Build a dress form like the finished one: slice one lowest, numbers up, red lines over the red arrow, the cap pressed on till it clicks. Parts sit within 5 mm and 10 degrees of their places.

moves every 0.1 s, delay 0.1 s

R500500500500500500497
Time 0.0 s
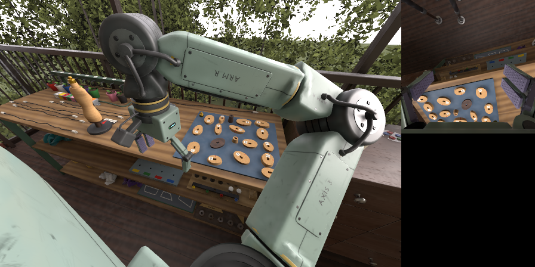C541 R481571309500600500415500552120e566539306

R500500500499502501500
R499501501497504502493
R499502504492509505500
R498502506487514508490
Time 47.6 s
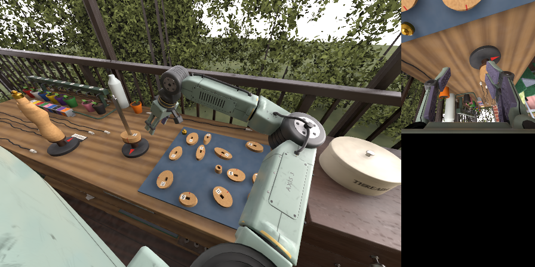C541 R458593372456586525439491421068e564560317

R538509513500539500500e510476482
R538509512499539500500e507488489
R538508512500539500500e503496496
R539510512500540500500
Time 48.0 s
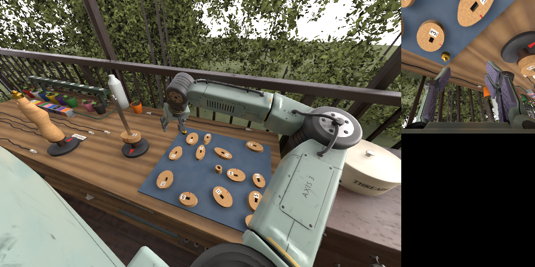C541 R474597377476586544406491466068e569552310

R536514511500536500500e497501503
R532520510500531500500e498513507
R522525507500520500500
R512526503500511499500
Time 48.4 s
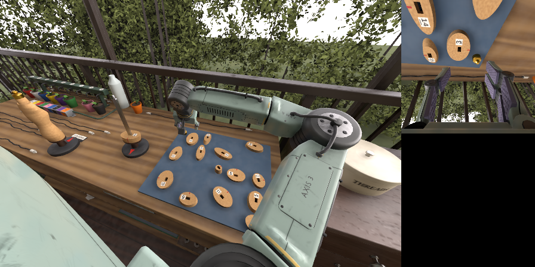C541 R489603382501586551402491517068e570554311

R504516500
R501506500
hold
hold
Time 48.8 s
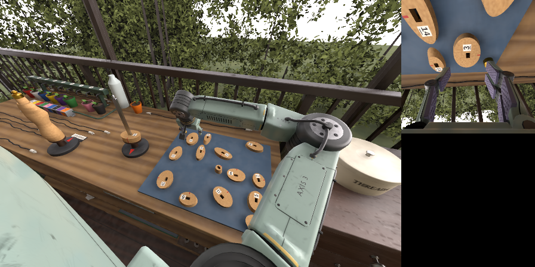C541 R492610383506586551404491526068e570557312

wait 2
R499510499500501500500
R499521498
R499525499
R500520500e500507502
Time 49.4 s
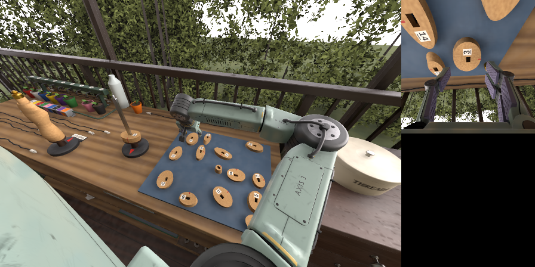C541 R492614382507586550404492527068e570559313

R500511500
hold
hold
R500500499500500501486
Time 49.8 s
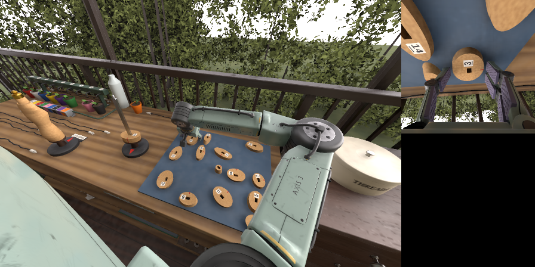C541 R492620382507586550404492527068e570561313

hold
R500500500
hold
hold
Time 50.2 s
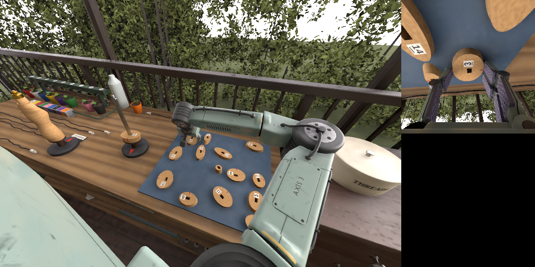C541 R492620382506586550404491527058e570562313

hold
R500500500500500500493
R500500500500500500504
hold
hold
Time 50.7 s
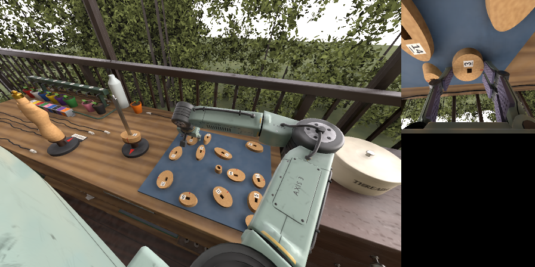C541 R492620382506586550404491527058e570562313

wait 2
R499488500
R497474500
R491460498499497499500e494480499
R484450498500492499500e493477498
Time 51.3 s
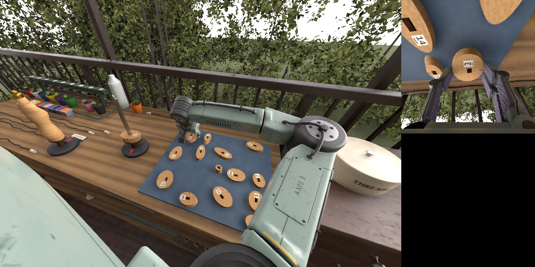C541 R491613382506586550404491527058e570560313

R475446496500483500500e493481498
R469448495500474500500e495488499
R467451495500468500500e495494502
R467452495500466500500e493498505
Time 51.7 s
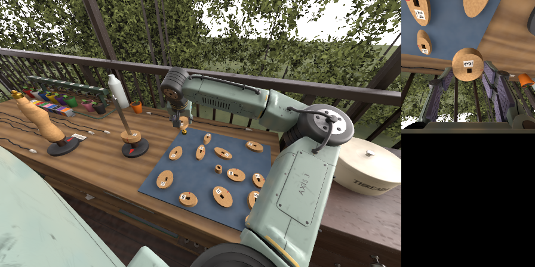C541 R480590380492586550400492498058e567552312

R466453495500465501500e488500509
R465453495500465501500e483499512
R466453494500464500500
R465452494501464500500
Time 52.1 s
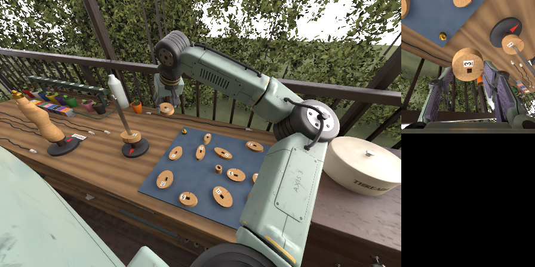C541 R465570378468587538414491449058e562551316

R465452494501465500500
R464453493501465500500
R460459492501465500500e448486516
R454466492500466500500e440484513
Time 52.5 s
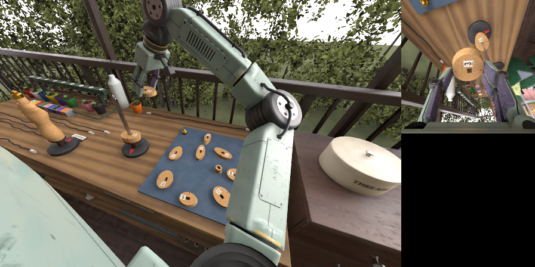C541 R451550375453586518451491413058e546548324

R449477491500472500500e439486509
R448487491501481500500
R458495493501490500500
R471498496
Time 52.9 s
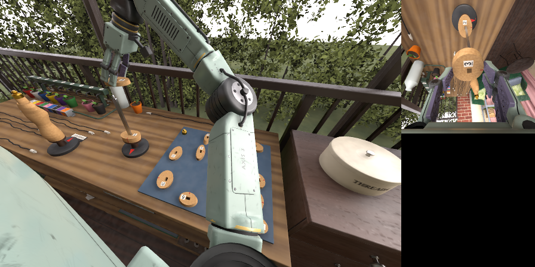C541 R430541370450586499486491401058e521543327

R486500499
R496500500501500501500
hold
hold
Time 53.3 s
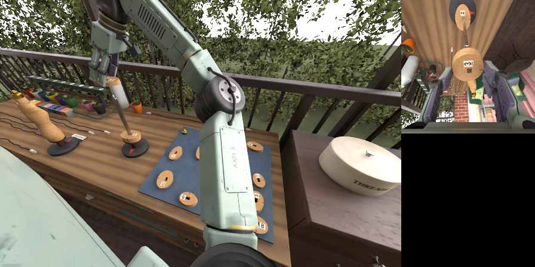C541 R424541370449586499487492401058e514542328

R500511500499500500500
R500521500
R500526500e513514506
R500524500e513512504
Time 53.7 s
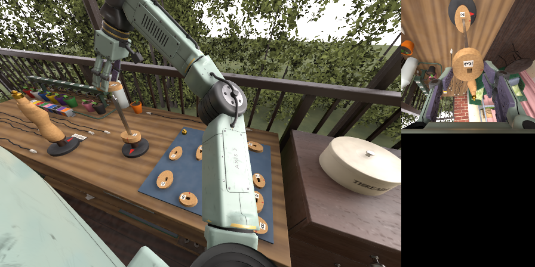C541 R424548370449586499487491401058e517546329

R500519499
R501515500
R500514500
R500516500
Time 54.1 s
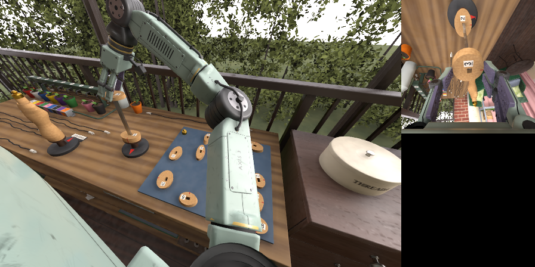C541 R424554370449586499487491401058e520550330

R500524500
R500534501
R500542501e513522505
R500547500e515525504
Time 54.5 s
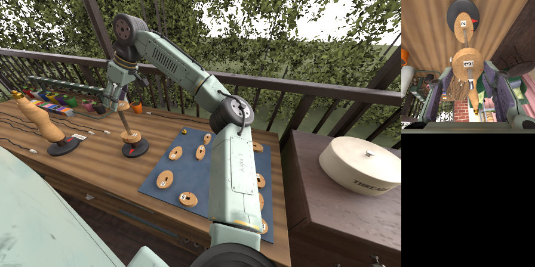C541 R424566370449586499487491401058e523556332

R500548500e513527504
R500547500e512527503
R500547500e511526502
R500544500e509524501
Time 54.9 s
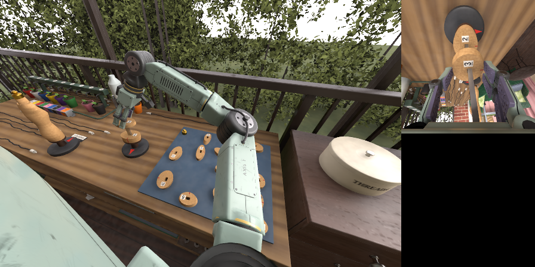C541 R424586370449586499487491401058e529568334

R500534500
R500521500
R500509500
hold
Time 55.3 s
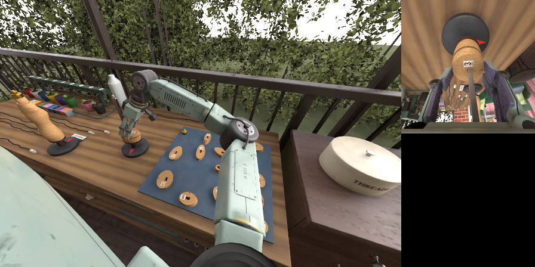C541 R424599370449586499487491401058e532575334

hold
R500501500500500500512
hold
hold
hold
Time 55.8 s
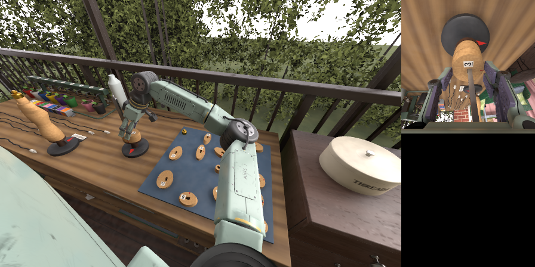C541 R424599370449586499487491401067e533576334

hold
hold
R513494499
R528488497
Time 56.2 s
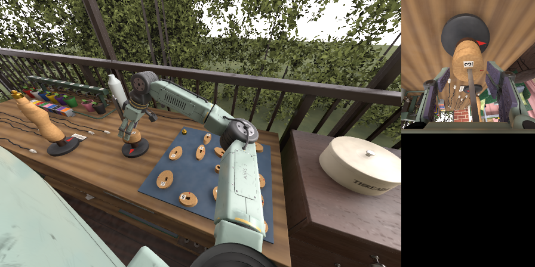C541 R424599370449586499487491401070e533576334

R545482495500501500500e536496489
R555481494500504500500e544495484
R563486496500514500500e555496476
R563493498499525500500e557496470
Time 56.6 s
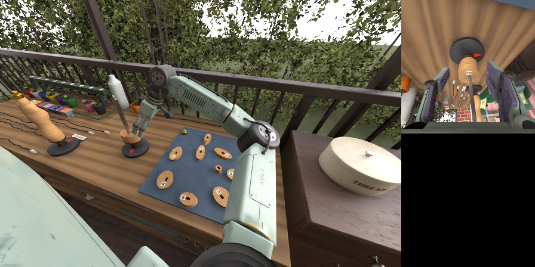C541 R444592368449586502482491402070e546575330

R555499500499533500500e549492469
R547503502499536499500e541491470
R543504502500539499500e533486472
R541504502500538499497e527484474
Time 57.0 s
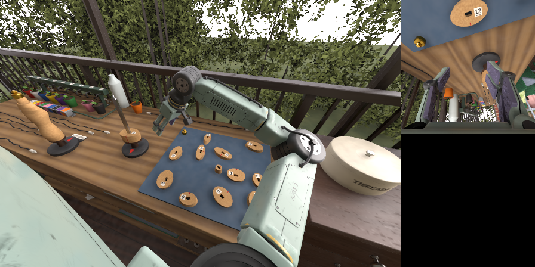C541 R467592368456586525438491422070e568572317

R541504502499539500497e521480476
R541504502499539500497
R540503501500538500500
R540504501500538500500
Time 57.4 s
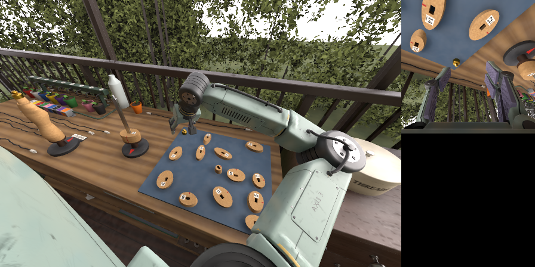C541 R484594369476586545406491468067e578565307

R540504501499538500500e503480489
R541503501499539500500e500476490
R540503501500539499500
R540504500500538499500
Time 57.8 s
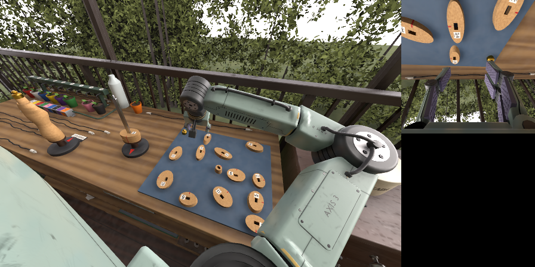C541 R502595370504586550403491524067e580557301

R540504500500538500500
R541503500500539500500e495488500
R541503500499539500500e494488501
R539504499499538500500e493491503
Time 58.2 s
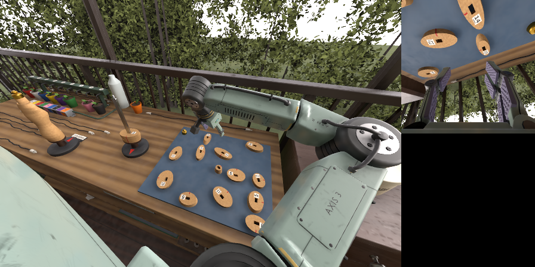C541 R521597370533586538436491577067e578550300

R540504499500539500500e494495504
R539503499500538499500e495497504
R539504499500538499500e496499504
R540504499500538500500e497499503
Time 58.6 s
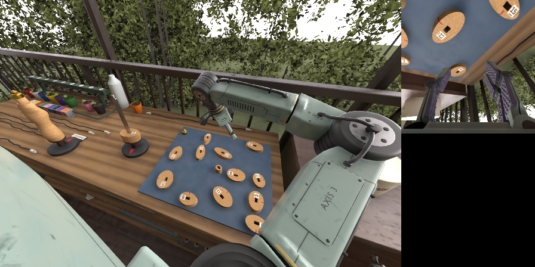C541 R536598370548586517481491598067e577549301

R542504499500538500500e496490499
R546505499500537500500e497492499
R548510500500531499500e503502498
R545516500500523500500e508511497
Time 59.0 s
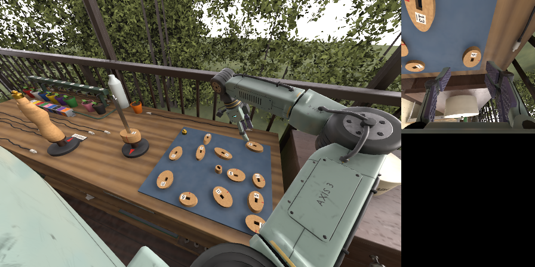C541 R555600369549587489536492593067e576547301

R532522500500514500500e508513498
R516524500500506500500
R504516500
hold
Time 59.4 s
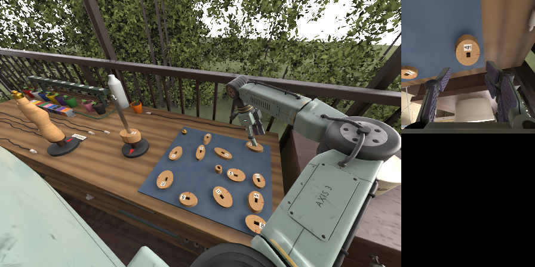C541 R567609369546586480552492585067e578552301

hold
hold
hold
R500510501500499500500
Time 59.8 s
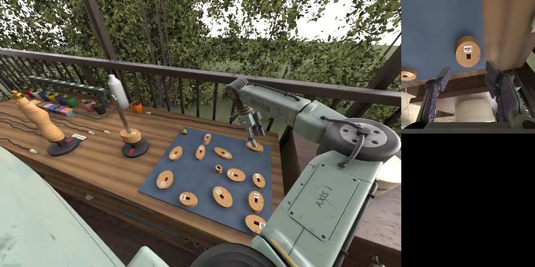C541 R567610369546586480552492585067e579553301

R501521501500498500500
R501525501
R501521500
R500511500
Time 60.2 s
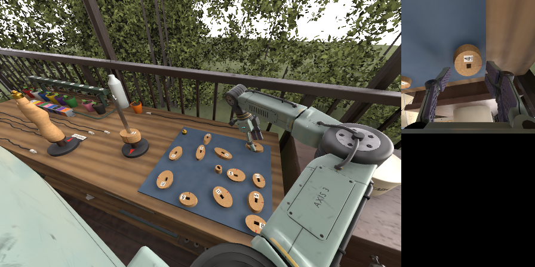C541 R567618370547586481550492586067e580557301

hold
R500500500
R500500500501500500484
hold
hold
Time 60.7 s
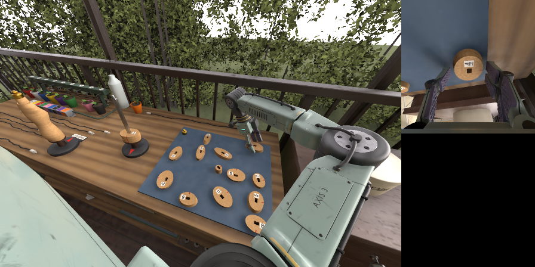C541 R567620370547586481550491586067e580558302

hold
hold
hold
R500500500499500500493
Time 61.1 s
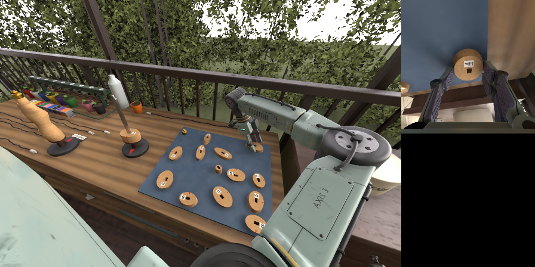C541 R567620370547587482550491586055e580558301

R500500500500500500504
R500500500500500500500
hold
hold
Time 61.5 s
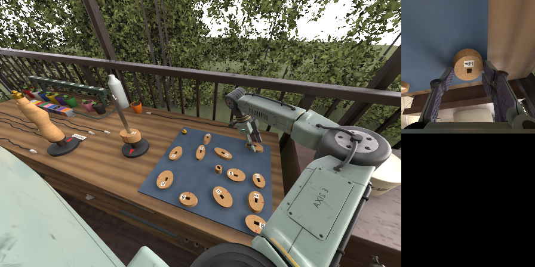C541 R567620370547586481550492586055e580558301

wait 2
R498487500e497490499
R494472500500499500500e494482499
R481460501500496500500e490478501
R468456501500491500500e487477503
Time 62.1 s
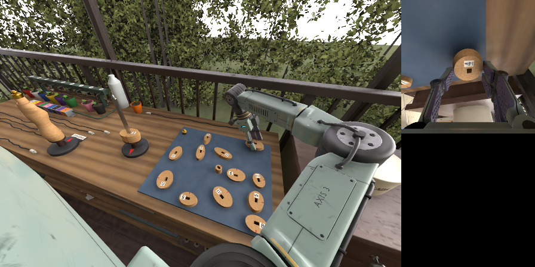C541 R566614370547586482549491587055e579554301

R455458501500481499500e485477504
R448465501500472500500e486480503
R450472502499466500500e490483500
R454475502499463500500e494486497
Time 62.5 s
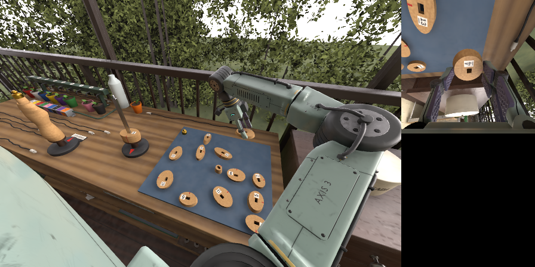C541 R548597370550586495525491596055e574545302

R458477502500462500500e498489495
R459478502500462500500e500493495
R458478502500462501500e500495496
R457478502500462501500e501498497
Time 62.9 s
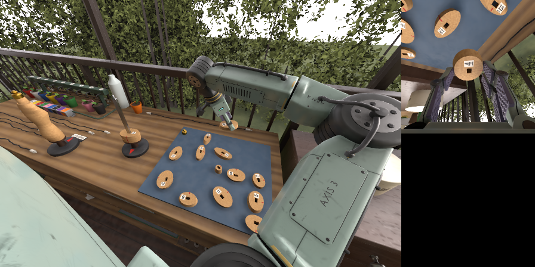C541 R530587371546586522471491595055e572540301

R457477501500462500500e501500499
R459478501500463500500e501503501
R458478502500462500500e501506504
R458478501500462500500e500508506
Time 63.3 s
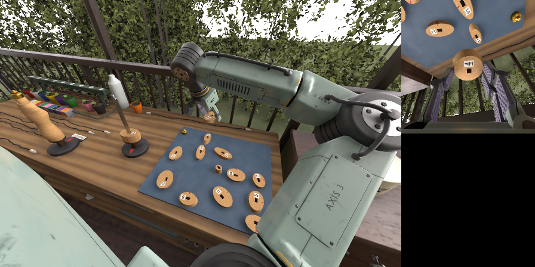C541 R509576371524586545420492560055e572540301

R457478501500462500500e498509509
R458478501500462501500e496512512
R458478501499463501500e493512515
R458478501500462500500e489511517
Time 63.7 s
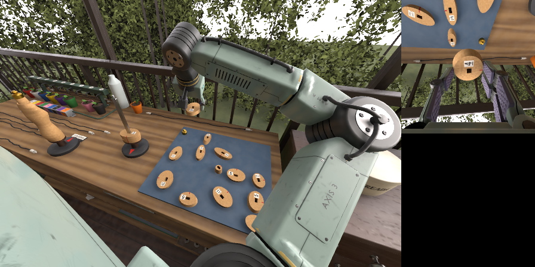C541 R493567371500586551402491515055e571543304

R456478500500461500500e484510520
R458478499500463500500
R457477499500462500500
R458478499501462500500
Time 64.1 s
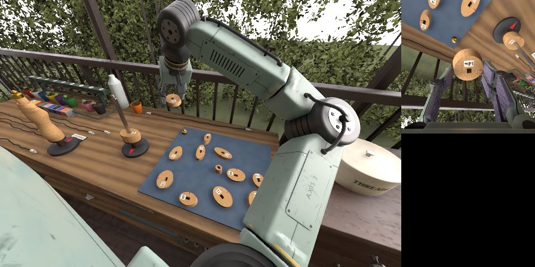C541 R475558371474587542408491461055e564547312

R458479499501462501500
R456478499500462501500e458500523
R452479500500463500500e448494521
R445481499501464500500e438491519
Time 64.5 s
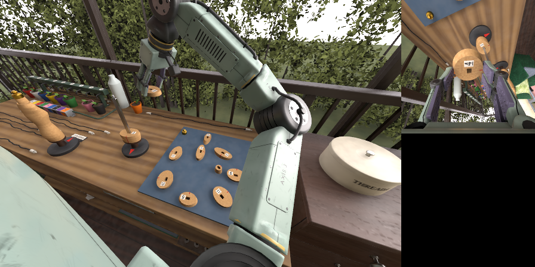C541 R457548370454586522443491418055e548549323

R441487499501471500500e436491513
R443492499501480500500e440490507
R452495499501488501500e452492503
R466499500
